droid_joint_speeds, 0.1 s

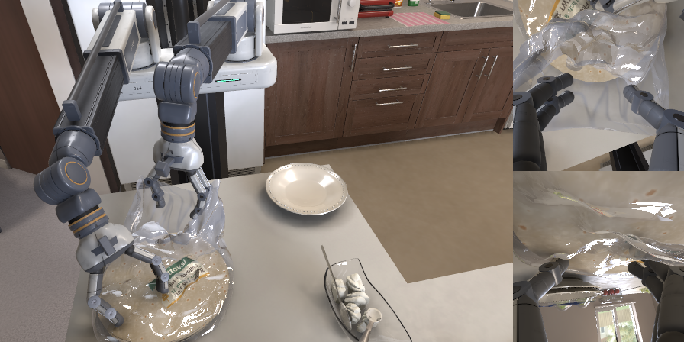R joints 6 82 262 32 -56 -138, 846 -149 936, 51 38 -77, -52 85 8, 70, tips 0 -44 146, 12 43 147, -12 43 147. L joints -18 94 233 5 -84 82, 702 -64 1019, 13 -13 -98, -44 -90 6, 58, tips 0 38 145, 12 -37 147, -12 -37 146. Torso joints 703. Camera 1248 -25 1496, -78 17 -60, 21 98 0

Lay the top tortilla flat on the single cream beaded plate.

[0.00, 0.00, 0.000, 0.00, 0.00, 0.00, 0.43, 0.000, 0.000, 0.000, 0.000, 0.000, 0.000, 0.000, 0.000, 0.000, -0.05, 0.00, 0.000, -0.10, -0.04, -0.27, 0.54, 0.000, 0.000, 0.000, 0.000, 0.000, 0.000, 0.000, 0.000, 0.000, 0.000]
